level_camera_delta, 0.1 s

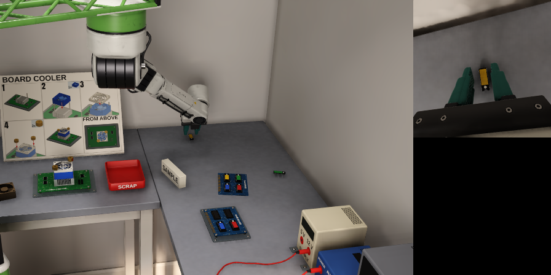R -11 1014 2064, -10 85 52, 98 0 19, 32. Base. Camera 1047, 2 45 89, 100 -5 0

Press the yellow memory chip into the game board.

R501507499500500500489 B500500500
